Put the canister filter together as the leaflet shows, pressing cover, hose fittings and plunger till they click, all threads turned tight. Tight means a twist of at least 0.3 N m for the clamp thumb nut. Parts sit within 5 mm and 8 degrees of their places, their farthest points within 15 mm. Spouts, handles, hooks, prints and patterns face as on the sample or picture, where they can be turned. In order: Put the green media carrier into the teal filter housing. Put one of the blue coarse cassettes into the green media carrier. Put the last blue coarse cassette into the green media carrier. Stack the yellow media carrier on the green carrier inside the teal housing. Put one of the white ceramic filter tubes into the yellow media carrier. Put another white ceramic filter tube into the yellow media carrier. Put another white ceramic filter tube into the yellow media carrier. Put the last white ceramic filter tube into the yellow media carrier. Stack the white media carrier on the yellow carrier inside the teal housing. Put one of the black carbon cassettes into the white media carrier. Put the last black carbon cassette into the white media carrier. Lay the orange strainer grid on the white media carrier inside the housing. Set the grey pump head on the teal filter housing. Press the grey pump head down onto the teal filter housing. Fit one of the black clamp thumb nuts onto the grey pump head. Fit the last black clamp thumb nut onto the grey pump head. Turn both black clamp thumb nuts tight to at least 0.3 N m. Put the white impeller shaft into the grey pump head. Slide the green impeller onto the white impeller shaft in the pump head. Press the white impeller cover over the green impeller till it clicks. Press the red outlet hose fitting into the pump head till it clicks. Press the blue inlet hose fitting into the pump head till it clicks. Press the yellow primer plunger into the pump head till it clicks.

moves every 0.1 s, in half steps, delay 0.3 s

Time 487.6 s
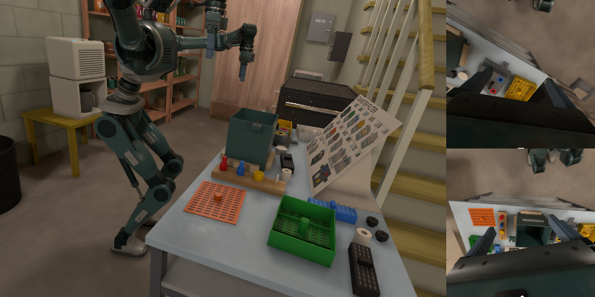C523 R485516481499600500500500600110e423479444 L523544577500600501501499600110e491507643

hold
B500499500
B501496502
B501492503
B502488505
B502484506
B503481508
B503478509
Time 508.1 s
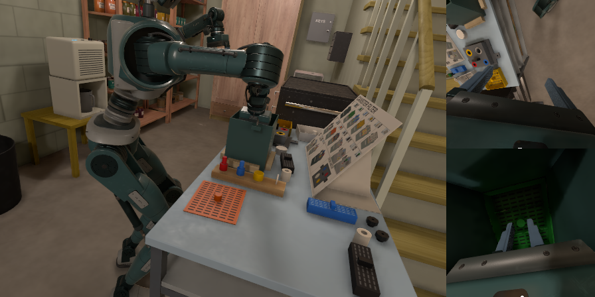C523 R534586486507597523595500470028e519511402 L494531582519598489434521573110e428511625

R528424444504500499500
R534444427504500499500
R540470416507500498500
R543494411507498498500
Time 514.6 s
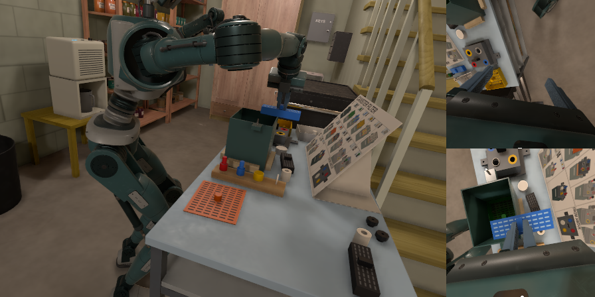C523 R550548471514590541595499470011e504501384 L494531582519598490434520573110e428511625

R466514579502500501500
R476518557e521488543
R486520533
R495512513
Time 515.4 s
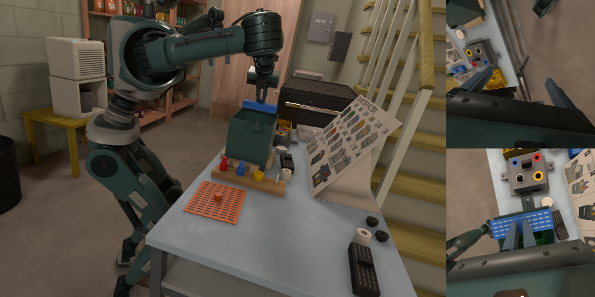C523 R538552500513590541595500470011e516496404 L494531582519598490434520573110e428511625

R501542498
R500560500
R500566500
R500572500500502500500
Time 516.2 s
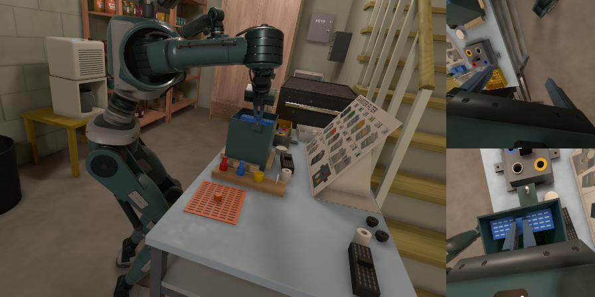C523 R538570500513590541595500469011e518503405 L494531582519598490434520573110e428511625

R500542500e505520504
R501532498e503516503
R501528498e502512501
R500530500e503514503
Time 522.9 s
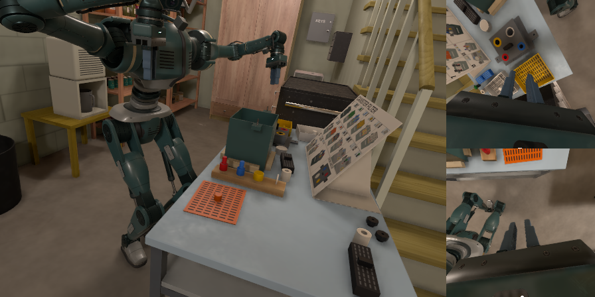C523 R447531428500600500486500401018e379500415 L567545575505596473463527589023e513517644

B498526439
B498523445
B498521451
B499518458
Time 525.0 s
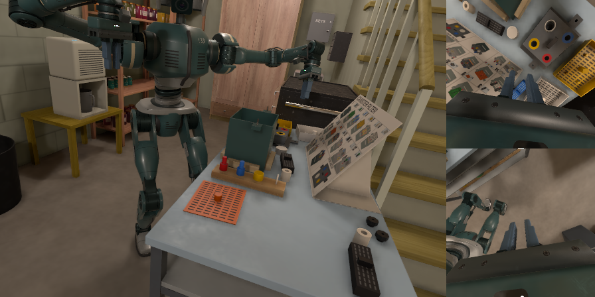C523 R417531449500600500448500415018e348499468 L593550538493596471489528595023e565517620

L556552504498450518500
L555552500499450521500
L554554496499452521500
L554558491500452519500
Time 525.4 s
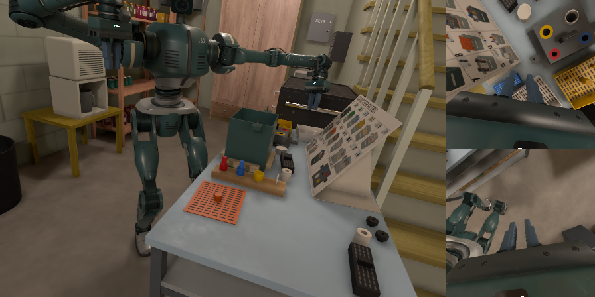C523 R417531449500600500448500415018e348500468 L608564543490594467451525584023e566517620

L556560490500456519500
L560562487500460519500
L558562486501464515500
L551558486500470513500
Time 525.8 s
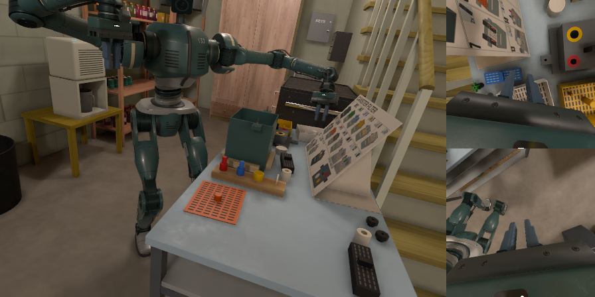C523 R417531449500600500448500415018e348500468 L620576542489592462420514559023e570518612

L540544488499480508500
L527528490501488504500
L514512496
L504504499500498500500
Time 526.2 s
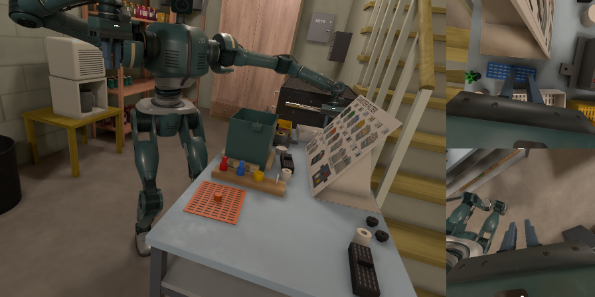C523 R417531449500600500448500415018e348500468 L633589539487590459406503535023e576523598

hold
hold
L499506497
L499512496
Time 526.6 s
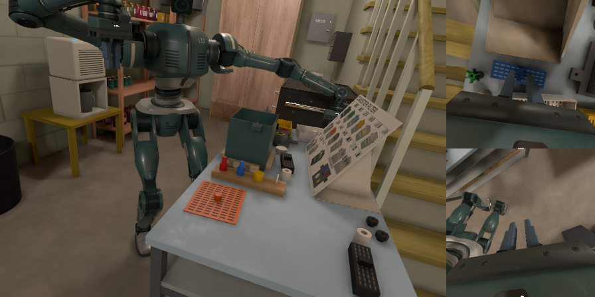C523 R417531449500600500448500415018e348500468 L636593538487590458405500530023e577525592

L499518496499502502500
L501520498
L501518498500500500500
L500516500
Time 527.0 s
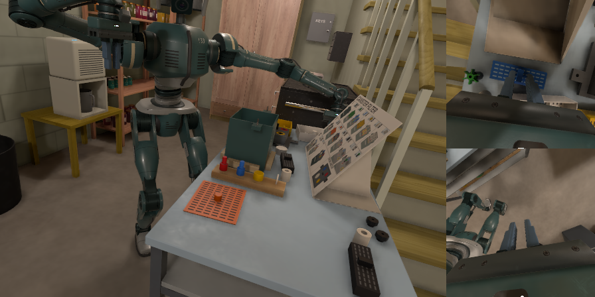C523 R417531449500600500448500415018e348499468 L636595537487590458405501530023e577526591

hold
hold
L500500500500500500483
hold
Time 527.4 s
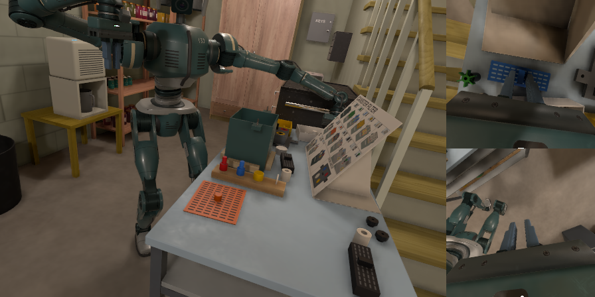C523 R417531449500600500448500415018e348499468 L636599537487590458405500530023e577528589

hold
hold
hold
hold
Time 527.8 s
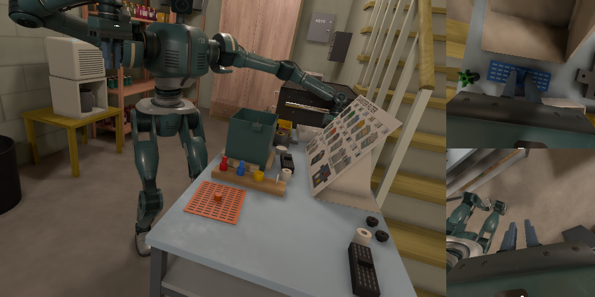C523 R417531449500600500448500415018e348499468 L636599537487590458405500530014e577528589

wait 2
L500482500
L500462500
L499436502e498468523
L492416504
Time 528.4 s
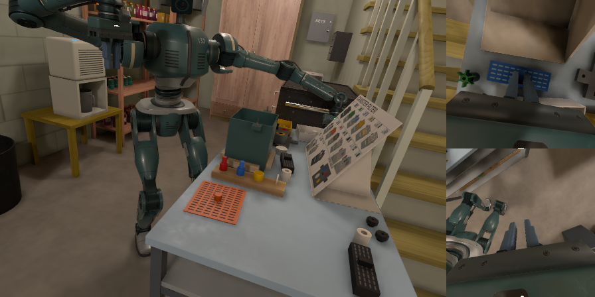C523 R417531449500600500448500415018e348499468 L636599537487590458405500530011e577528589

L478406507
L464404511
L447412518
L430426524
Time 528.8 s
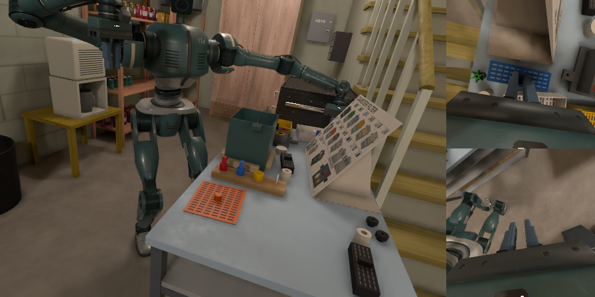C523 R417531449500600500448500415018e348500468 L635583537487590458405500530011e577522594

L418444529
L409458530
L402472532
L397480528
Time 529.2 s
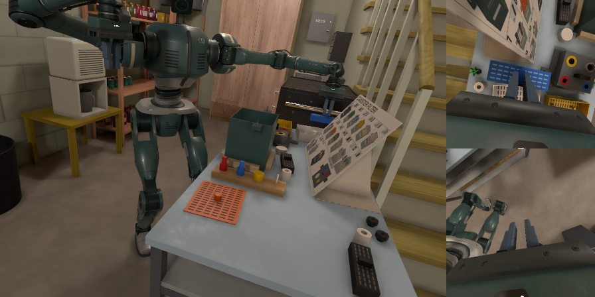C523 R417531449500600500448500415018e348500468 L622566542488590458405501530011e571518610

L397482509e454508554
L400480484499502502500e468510531
L406474461e490504511
L413470445e506498494
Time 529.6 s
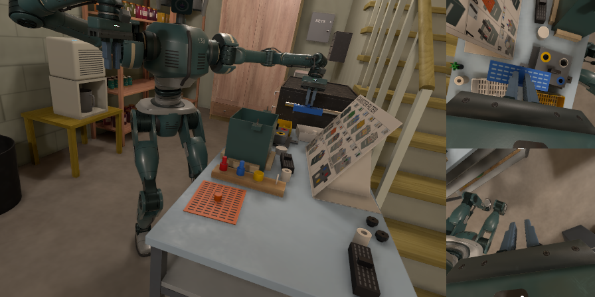C523 R417531449500600500448500415018e348500468 L601560548488590458404501530011e560518627

L422470433e523498476
L429468424
L432466421
L435466420497500501500
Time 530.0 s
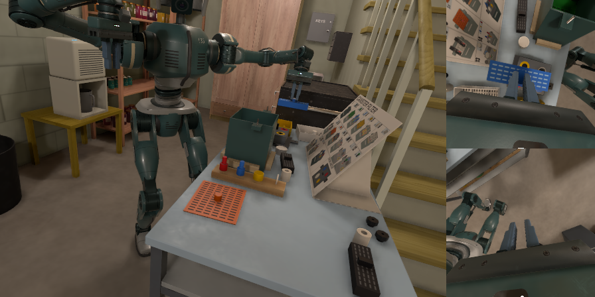C523 R417531449500600500448500415018e348500468 L581554539488590459405501530011e557519631

L438466417
L442468416
L440470416
L440472416
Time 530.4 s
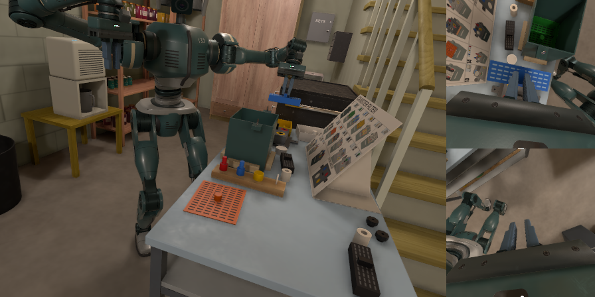C523 R417531449500600500448500415018e348499468 L566546522487590458405501530011e566517620

L440476416e529482398
L441480414e521476397
L439484413
L439492413
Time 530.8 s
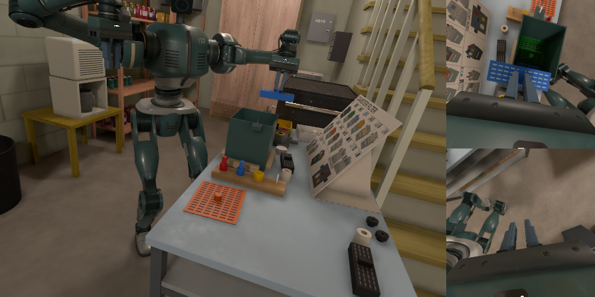C523 R417531449500600500448500415018e348499468 L553540504487590458405501530011e575515599

L438506415
L442522418
L452542432
L465560450
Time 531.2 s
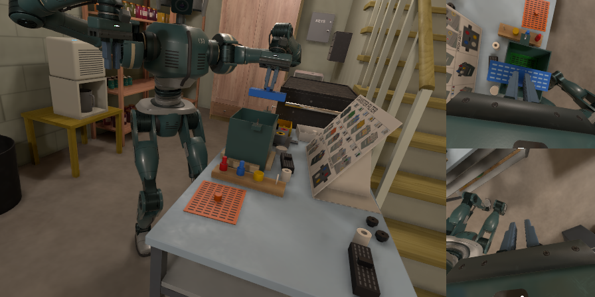C523 R417531449500600500448500415018e348500468 L540537484488590458405501530011e578510576

L482558473497502501500
L494544492
L500522500
hold
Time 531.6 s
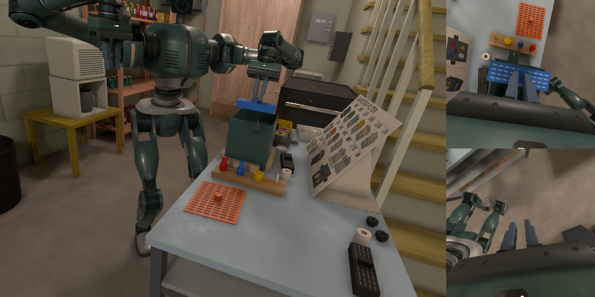C523 R417531449500600500448500415018e348500468 L530547471487590458405501530011e576512558

hold
hold
L499520502
L499542502e502512505
L502560501e501514504
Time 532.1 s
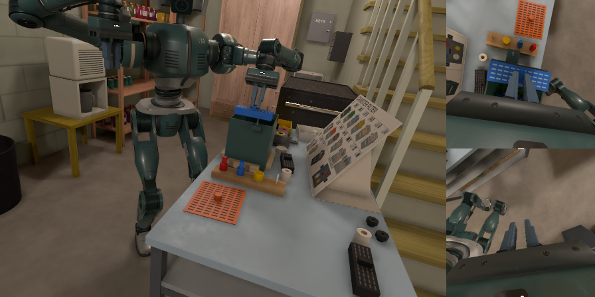C523 R417531449500600500448500415018e348500468 L530552471487589457405501531011e576514557

L502570501e503522503
L499574502
L499572502
L499572502
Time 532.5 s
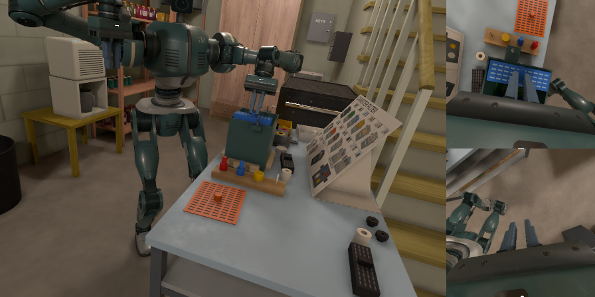C523 R417531449500600500448500415018e348499468 L530560471487589457405501531011e577516558

L500570500
L500556500
L500540500
L500530500
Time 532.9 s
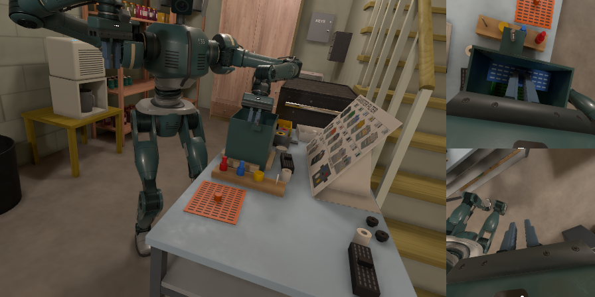C523 R417531449500600500448500415018e348500468 L530576471487589457405501531011e577523559

L499528502502500501500
L500530500
L500534500
L502532501
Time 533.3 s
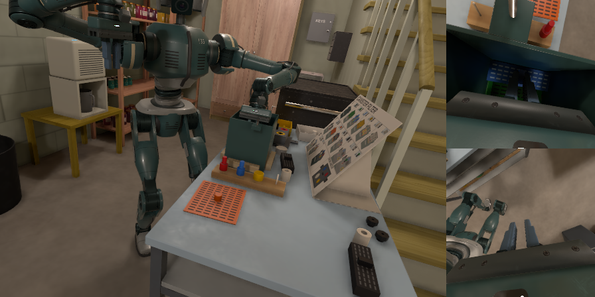C523 R417531449500600500448500415018e348500468 L530586471487589457405501531011e576528558

L500526500
L500522500
L500520500
L500512500
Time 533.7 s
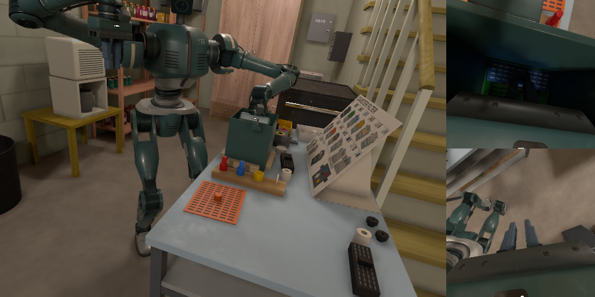C523 R417531449500600500448500415018e348500468 L530593471486590458405500531011e575531558

hold
hold
L499504502500500500510
L499504502500500500507
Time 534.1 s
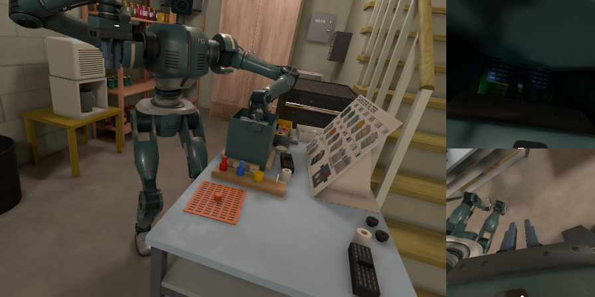C523 R417531449500600500448500415018e348500468 L530597471487590458405500531011e575533558

L502504501
hold
hold
hold
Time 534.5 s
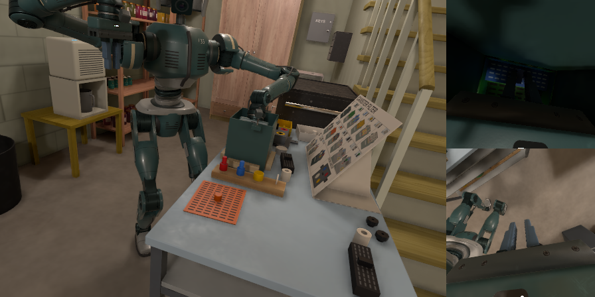C523 R417531449500600500448500415018e348500468 L529597471486590458405500531018e575533558

L502486501
L502464501e504476501
L502432501
L504412508
L512402521
L520402534500500500515
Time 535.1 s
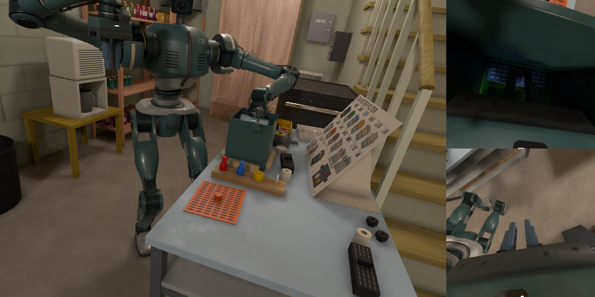C523 R417531449500600500448500415018e348500468 L530593471486590458405500531018e575531558

L527412552
L535424565
L541438576
L547452584
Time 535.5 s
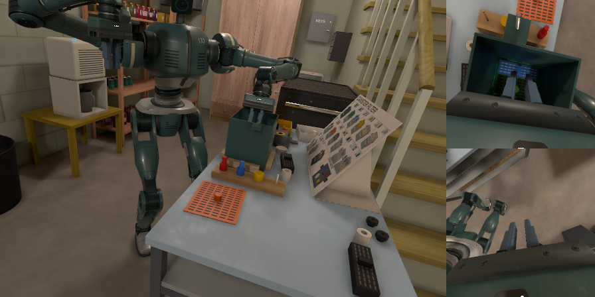C523 R417531449500600500448500415018e348499468 L532573475487590458405500531021e578522564

L551466590
L553476592
L552484594503496503500
L553492597507488505500
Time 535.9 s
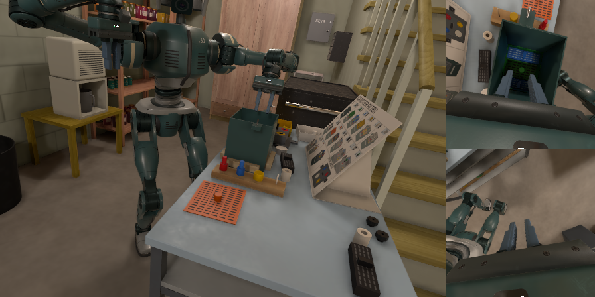C523 R417531449500600500448500415018e348499468 L541559492487589457405500531033e578517584

L553498597511480506500
L551504596516472510500
L550510594518466510500e457506570
L546516594519462511500e457508563
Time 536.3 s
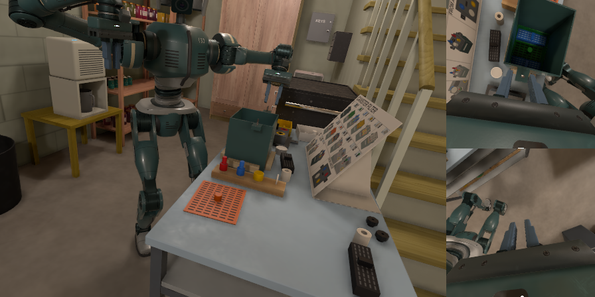C523 R417531449500600500448500415018e348499468 L553555512487590459404498527033e572517609

L537520593520458509500e452504558
L532524591520454509500e453500551
L528530590523450508500e454500547
L528530590523450506500
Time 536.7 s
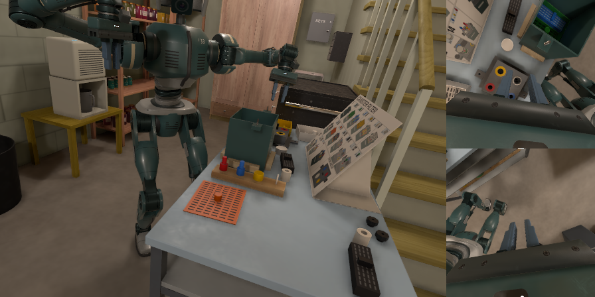C523 R417531449500600500448500415018e348500468 L563556533489594467401489502033e561518626

L526530590521450505500
L526534590520448503500
L527538588518450502500
L527544588517454500500e454492529
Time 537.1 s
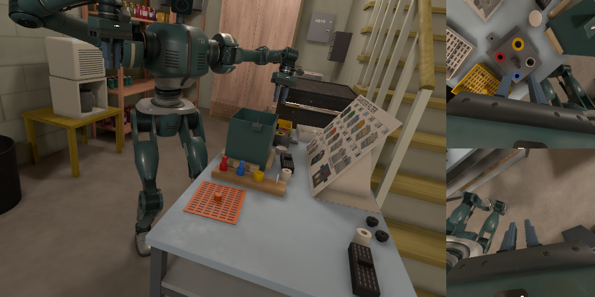C523 R417531449500600500448500415018e348500468 L569562551492597477406485469033e551518637

L525556585515458499500e461492520
L524566578515460499500e471492515
L520574564513466498500e484494509
L515578548510474497500e494496504
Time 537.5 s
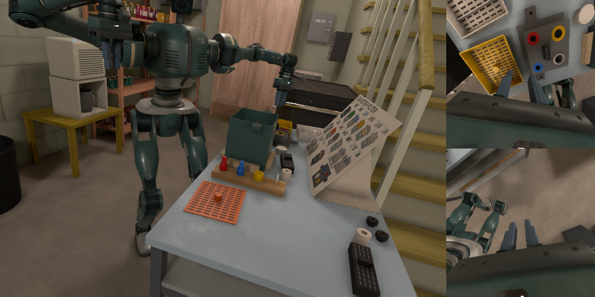C523 R417531449500600500448500415018e348500468 L575570570496599489425490434033e540515644

L507566528505484498500e503500499
L503546510e508502496
L499522502e506506496
L500506500e503500499
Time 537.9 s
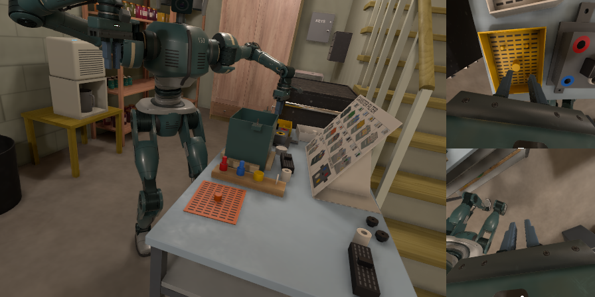C523 R417531449500600500448500415018e348499468 L580585586499600498447498415033e536514646

hold
hold
L500514500
L502524501
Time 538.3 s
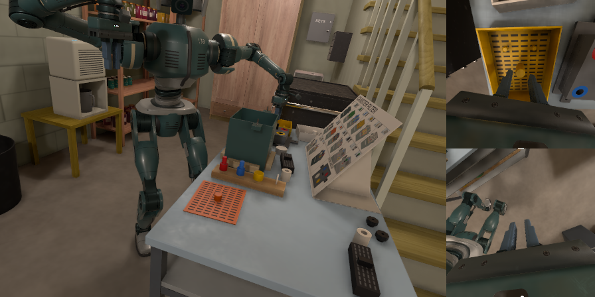C523 R417531449500600500448500415018e348499468 L580593589500600500451499413033e537514646

L502530501
L500530500
L500524500
L500518500501498498500
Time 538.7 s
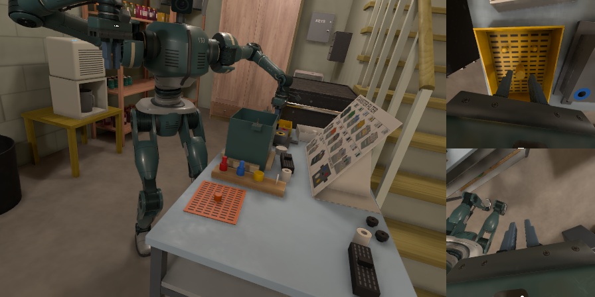C523 R417531449500600500448500415018e348499468 L581596589500600499451499413033e538514645

L500512500
L500504500500500500500e500506500
L500500500e497508501
L500500500500500500480
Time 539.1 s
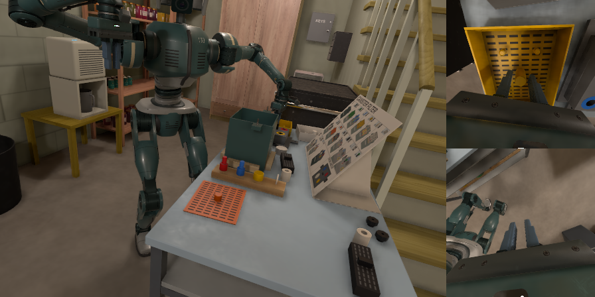C523 R417531449500600500448500415018e348499468 L581602589500600500451500413033e540514644

hold
L500498500
hold
hold
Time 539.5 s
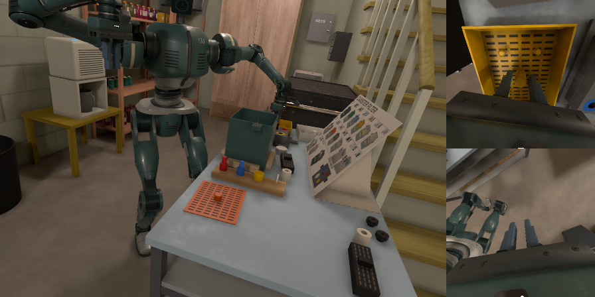C523 R417531449500600500448500415018e348500468 L581602589500600500451500413031e540515644

hold
L500482500
L500460500
L499434497
L498414493e480494510
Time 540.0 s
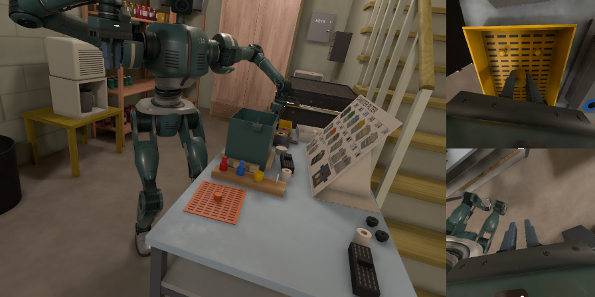C523 R417531449500600500448500415018e348500468 L581602589500600500451500413021e540515644

L498402482e487500506
L496398469e506496496
L494402456502504501500e526498486
L495410441500508500500e541504478
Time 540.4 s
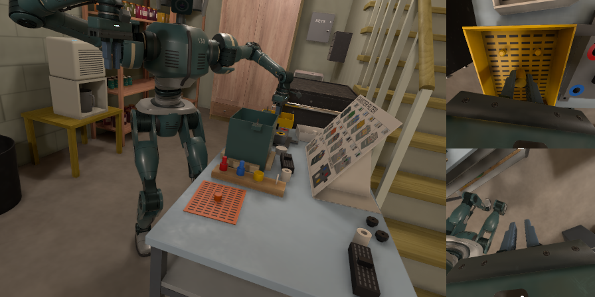C523 R417531449500600500448500415018e348499468 L580589588500600500451500413021e536513646

L493422428500516500500
L490434418499526502500
L489446409499534502500
L490454406500538500500
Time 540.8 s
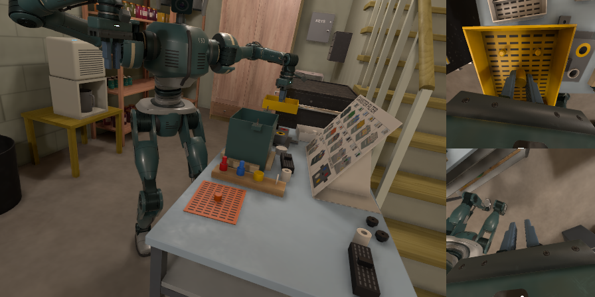C523 R417531449500600500448500415018e348499468 L579567579501600500449500414021e540513644

L491464404500542500500
L490472401500544500500
L490478401498548499500
L489482403498552499500
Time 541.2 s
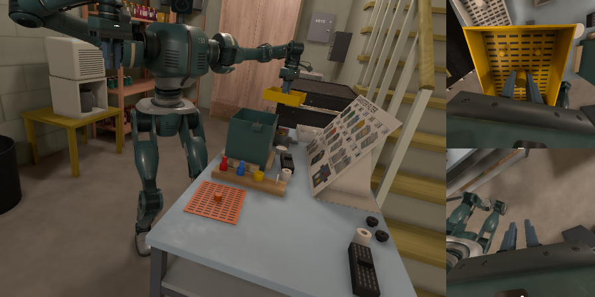C523 R417531449500600500448500415018e348499468 L577554560500600500430500429021e557514631

L483486407500552500500
L476490409500552500500
L464490414498554499500
Re500500500 L454490418498554499500e520498412
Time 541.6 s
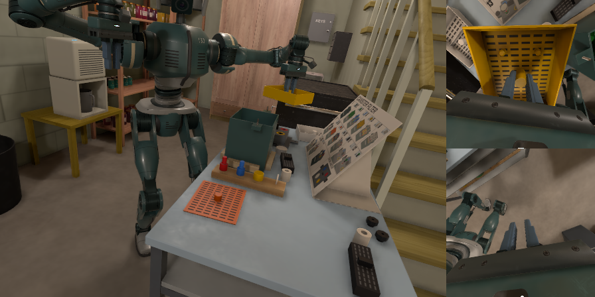C523 R417531449500600500448500415018e348499468 L575549538500600500409500459021e571516610

L445490422500550500500e514494412
L435492425500548500500e508494410
L428494426500546500500e502486414
L426496428499542502500e496476414
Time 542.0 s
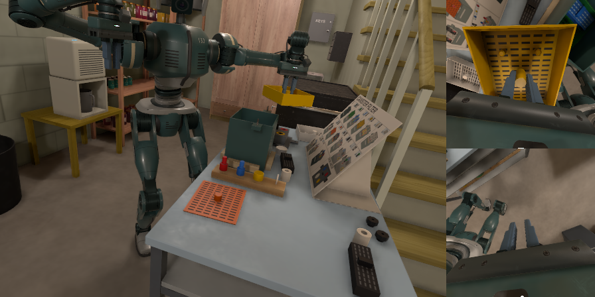C523 R417531449500600500448500415018e348499468 L567547519501600500400501499021e578517589

L424500425497538501500e490474414
L426508428498532499500e484484412
L431520431500526500500e480500412
L439532439500520500500e481510428
